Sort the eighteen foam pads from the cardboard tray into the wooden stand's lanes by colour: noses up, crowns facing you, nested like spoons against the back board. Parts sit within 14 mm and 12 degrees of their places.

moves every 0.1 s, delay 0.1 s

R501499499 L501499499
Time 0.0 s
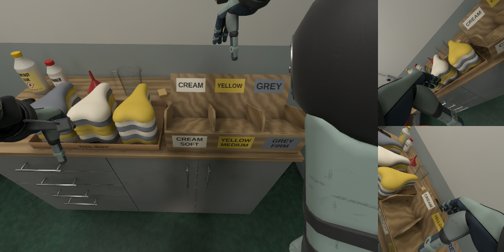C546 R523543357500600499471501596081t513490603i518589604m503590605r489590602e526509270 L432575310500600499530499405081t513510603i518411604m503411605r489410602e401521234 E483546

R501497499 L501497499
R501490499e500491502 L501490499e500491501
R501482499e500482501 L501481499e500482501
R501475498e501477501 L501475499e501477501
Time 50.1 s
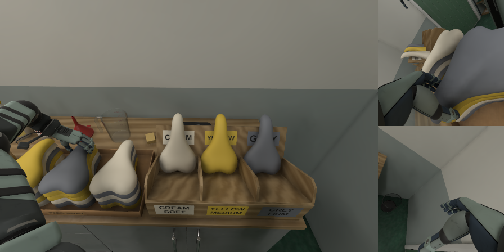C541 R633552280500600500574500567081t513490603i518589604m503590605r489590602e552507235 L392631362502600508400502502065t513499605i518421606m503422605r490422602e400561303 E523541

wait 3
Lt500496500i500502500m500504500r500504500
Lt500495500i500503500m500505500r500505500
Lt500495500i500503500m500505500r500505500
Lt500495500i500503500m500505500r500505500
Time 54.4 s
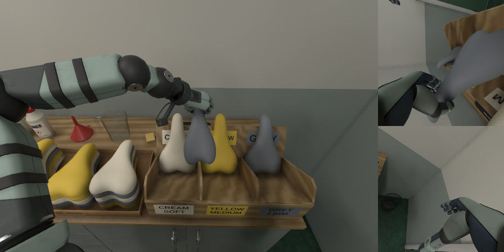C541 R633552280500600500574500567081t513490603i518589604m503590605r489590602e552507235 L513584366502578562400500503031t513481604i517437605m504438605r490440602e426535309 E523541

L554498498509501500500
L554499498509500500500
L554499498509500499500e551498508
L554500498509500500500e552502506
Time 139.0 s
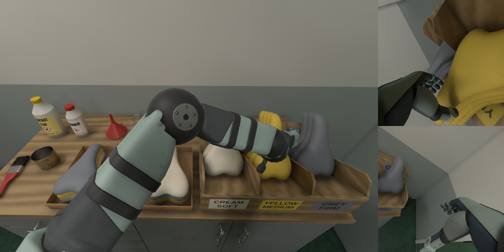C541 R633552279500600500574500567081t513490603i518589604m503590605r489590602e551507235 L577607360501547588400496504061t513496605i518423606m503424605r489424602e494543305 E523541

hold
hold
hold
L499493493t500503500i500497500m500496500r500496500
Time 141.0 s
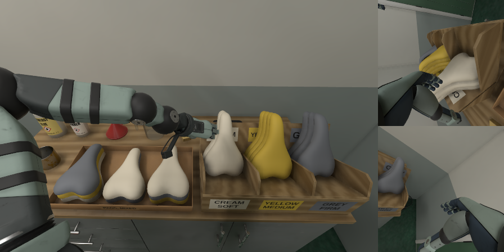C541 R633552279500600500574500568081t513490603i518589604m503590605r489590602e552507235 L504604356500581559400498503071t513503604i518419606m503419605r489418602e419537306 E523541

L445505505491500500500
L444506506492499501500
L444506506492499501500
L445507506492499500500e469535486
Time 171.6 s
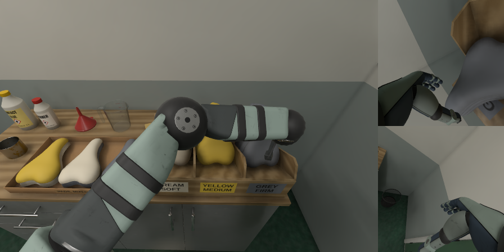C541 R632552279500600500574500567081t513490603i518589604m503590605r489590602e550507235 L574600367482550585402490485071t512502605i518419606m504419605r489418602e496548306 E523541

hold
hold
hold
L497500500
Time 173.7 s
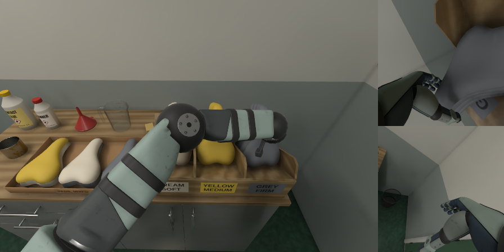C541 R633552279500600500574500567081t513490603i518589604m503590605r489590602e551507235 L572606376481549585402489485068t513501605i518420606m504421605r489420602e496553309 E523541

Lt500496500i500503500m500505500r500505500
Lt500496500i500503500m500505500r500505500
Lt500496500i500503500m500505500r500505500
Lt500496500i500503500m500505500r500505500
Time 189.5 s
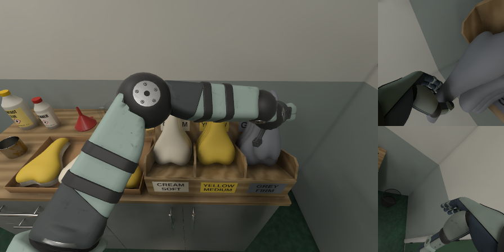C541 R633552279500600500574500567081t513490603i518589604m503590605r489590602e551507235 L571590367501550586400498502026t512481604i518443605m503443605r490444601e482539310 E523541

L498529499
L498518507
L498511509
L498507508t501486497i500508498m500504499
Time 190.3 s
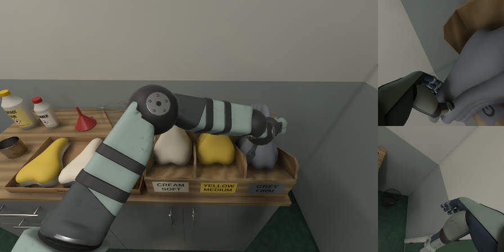C541 R633552279500600500574500567081t513490603i518589604m503590605r489590602e551507235 L570603369500550586400497502029t513483604i518441605m503442605r490443601e483546314 E523541

L499499500i500499500m500499500r500498500
Lt500502500i500497500m500497500r500496500
Lt500506500i500492500m500493500r500492501
Lt500510500i500490500m500490501r500489501
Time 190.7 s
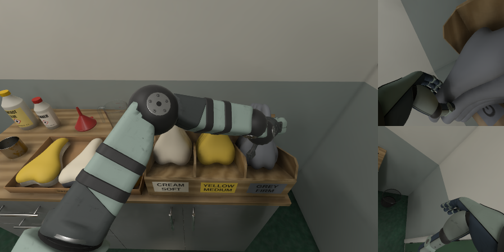C541 R633552279500600500574500567081t513490603i518589604m503590605r489590602e551507235 L570603369500550586400497502033t513485604i518439605m503440605r490440601e484546314 E523541

Lt500511500i500489500m500488500r500488501
Lt500511500i500489500m500488500r500488500
Lt500507500m500491500r500491500
Lt500503500
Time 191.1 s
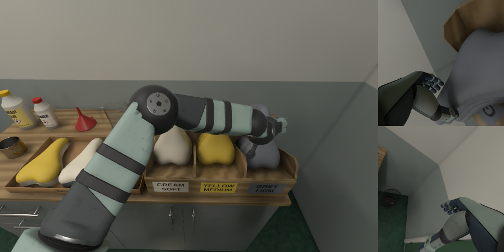C541 R633552279500600500574500567081t513490603i518589604m503590605r489590602e551507235 L570603369500550586400497502059t513497605i518425606m503426605r490426602e484546314 E523541

hold
hold
L498499499
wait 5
L496499500
hold
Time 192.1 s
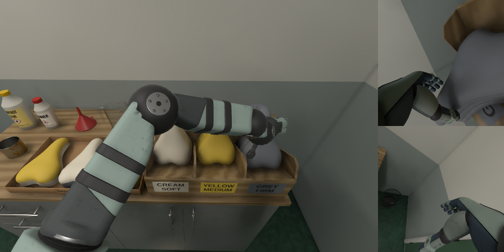C541 R633552279500600500574500567081t513490603i518589604m503590605r489590602e551507235 L570603369500550586400497502064t512499605i518423605m503423605r490422602e483546314 E523541

hold
hold
L499493493t500501500i500498500m500498500r500499500
L498487486t500504500i500496500m500496500r500496500
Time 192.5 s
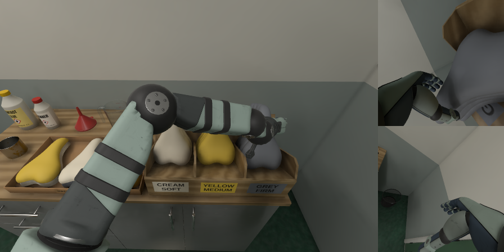C541 R633552279500600500574500567081t513490603i518589604m503590605r489590602e551507235 L570603369500550586400497502064t512499605i518423605m503423605r490422602e483546314 E523541

L491480479499499500500
L482478476497499500500t500502500e482482497
L466485481494500500500e467484504
L451496489491500500500e454488509
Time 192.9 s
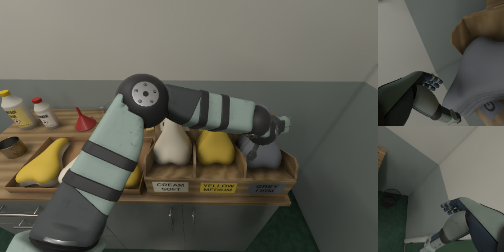C541 R633552279500600500574500567081t513490603i518589604m503590605r489590602e551507235 L566596362499552585400497501071t512503605i518419605m503419605r490419602e479539312 E523541

L444502495489500500500e447493509
L443505497489500500500e445498507
L444506497490499500500e445501504
L445505497490499500500
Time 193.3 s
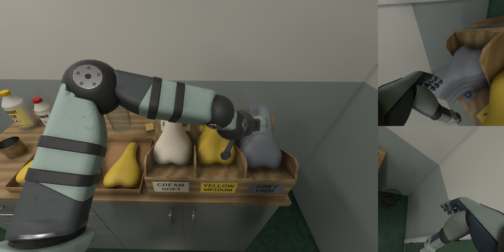C541 R633552279500600500574500568081t513490603i518589604m503590605r489590602e551507235 L545596358500564577400497502071t512502605i518419605m503419605r490418602e457536315 E523541

L445506498490500500500
L445507500491500500500
L445507501491500500500
L445507502491500500500e449519489
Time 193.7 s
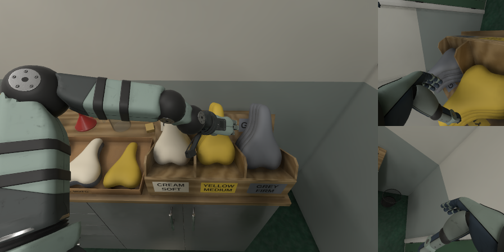C541 R633552279500600500574500567081t513490603i518589604m503590605r489590602e551507235 L519600357500575566400498502071t512502605i518419605m503419605r490418602e427540313 E523541

L445508502491499501500e451523487
L446509502491499501500
L446508502492500500500
L446508503492500500500
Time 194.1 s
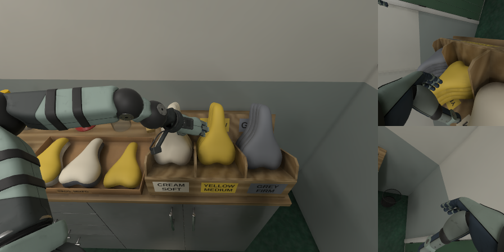C541 R633552279500600500574500567081t513490603i518589604m503590605r489590602e552507235 L496604358500583556400498502071t512502605i518419605m503419605r490418602e407551305 E523541

L446509503492499501500
L446510504492499501500
L447511504492500500500
L447511504492500500500
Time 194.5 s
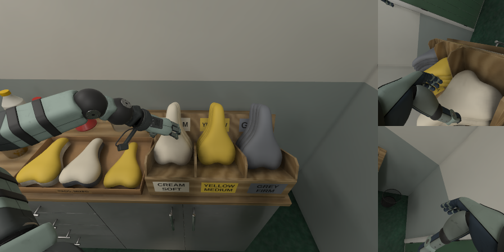C541 R633552280500600500574500567081t513490603i518589604m503590605r489590602e552507235 L476608359499588547400499501071t512502605i518419605m503419605r490418602e397559299 E523541

L447511504492499501500
L447511505492499501500
L448512505492500501500
L448513505492500501500
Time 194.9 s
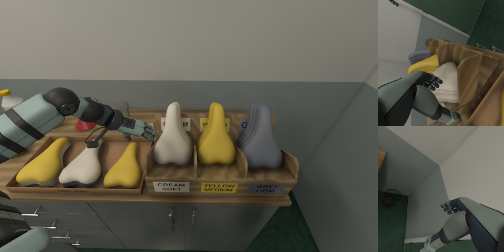C541 R633552280500600500574500567081t513490603i518589604m503590605r489590602e552507235 L450614361500594535400500501071t512502605i518419605m503419605r490418602e390570292 E523541

L448513505492499501500
L449514505492499501500
L449515505493500501500
L450517506493500501500
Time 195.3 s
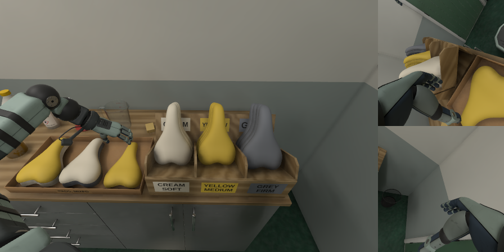C541 R633552280500600500574500567081t513490603i518589604m503590605r489590602e552507235 L431619363500597525400500501071t512502605i518419605m503419605r490418602e391569293 E523541

L451519506493500500500e522478523
L451520507493499500500e528482528
L452522507494499501500e526496528
L458524505495500501500e519513523
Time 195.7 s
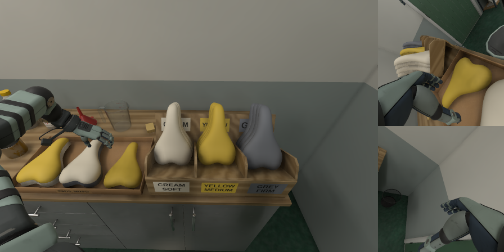C541 R633552280500600500574500567081t513490603i518589604m503590605r489590602e552507235 L406629366500599513400500500071t512502605i518419605m503419605r490418602e402562305 E523541

L470523502496501501500e510520515
L483520500e503519507
L494511499e501511502
L499503498500499500500e499505501
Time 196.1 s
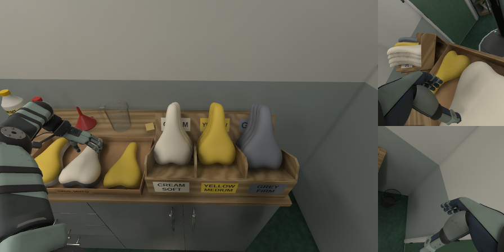C541 R633552279500600500574500567081t513490603i518589604m503590605r489590602e552507234 L395639367499600507400499502071t512502605i518419605m503419605r490418602e405569309 E523541

hold
hold
hold
B499506500
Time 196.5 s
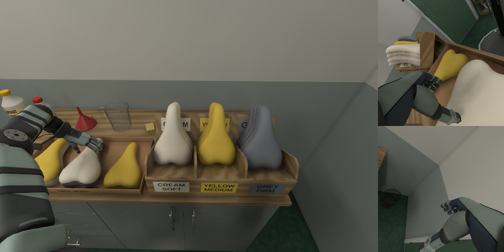C541 R633552279500600500574500567081t513490603i518589604m503590605r489590602e552507235 L395639368499600507400499501071t512502605i518419605m503419605r490418602e404569309 E523541

B499516500
B498528500
B496538500
B495546500
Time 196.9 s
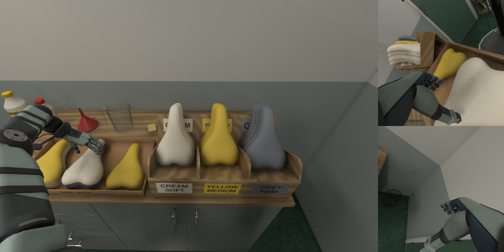C541 R633553280499600500574500568081t513490603i518589604m503590605r489590602e550507236 L393638368499600508400499501071t512502605i518419605m503419605r490418602e402569310 E523541

B495551500
B495554500
B495554500
B495551500
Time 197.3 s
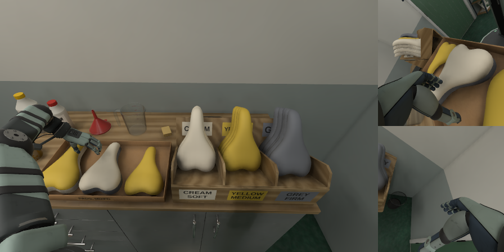C541 R633552279500600500574500568081t513490603i518589604m503590605r489590602e552507235 L395639368499600507400499501071t512502605i518419605m503419605r490418602e405569309 E523541

B496545501
B497538501
L503497497 B497528500
B498517500
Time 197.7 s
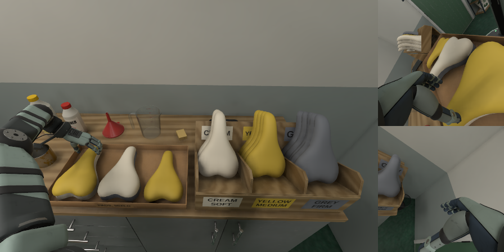C541 R634552279500600500574500567081t513490603i518589604m503590605r489590602e554507234 L395639368500600507400500501071t512502605i518419605m503419605r490418602e406568308 E523541

hold
hold
hold
hold
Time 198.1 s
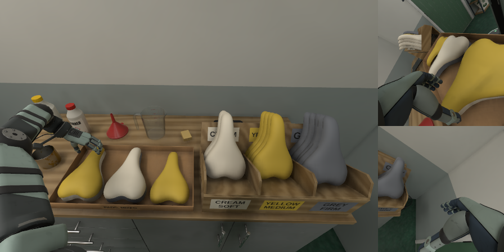C541 R634552279500600500574500567081t513490603i518589604m503590605r489590602e553507235 L395639368499600507400499501071t512502605i518419605m503419605r490418602e404568309 E523541

hold
hold
hold
hold
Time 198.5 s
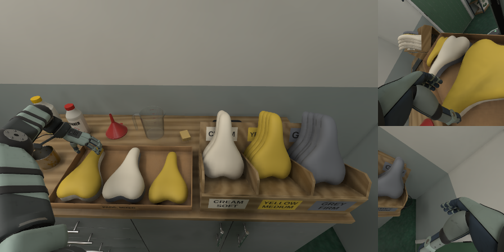C541 R633552280500600500574500568081t513490603i518589604m503590605r489590602e552507235 L395639368499600507400499501071t512502605i518419605m503419605r490418602e404569309 E523541

hold
R502500498 L502504498
L501512498501500499500
L500518497502500498500
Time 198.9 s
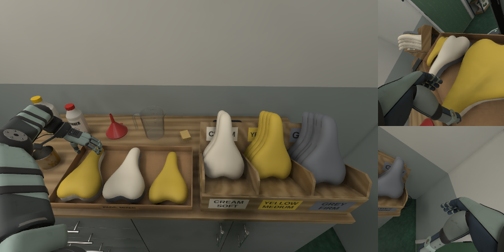C541 R633552279500600500574500567081t513490603i518589604m503590605r489590602e552507235 L395640368499600507400499501071t512502605i518419605m503419605r490418602e404569309 E523541

L501520498502500498500t500499500i500501500m500502500r500501500
L502517498m501500500r500504500
L502511498501501499500t500493501i500504501m500502500
L502504498t500499500i500501500m500501500r500501500
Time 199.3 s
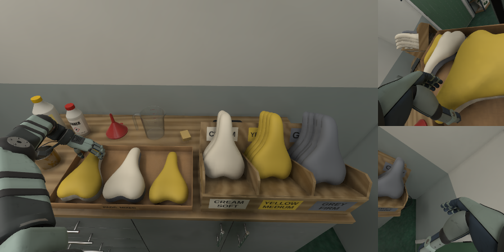C541 R633552280500600500574500567081t513490603i518589604m503590605r489590602e552507235 L395648367502600509400502501069t512502605i518420605m503420605r490420602e403574308 E523541

Lt500499500r500501500
Lt500492500i500504500m500502500
Lt500501500i500499500m500501500
Lt500498500i500501500m500501500
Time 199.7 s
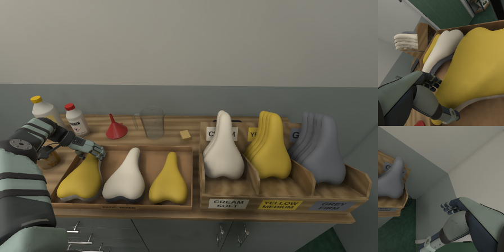C541 R633552280500600500574500567081t513490603i518589604m503590605r489590602e552507235 L395649367502599510400502502064t512498605i518422606m503421605r490422602e403576308 E523541

Lt500504500m500501500
L502498498
L503498497
L503498497
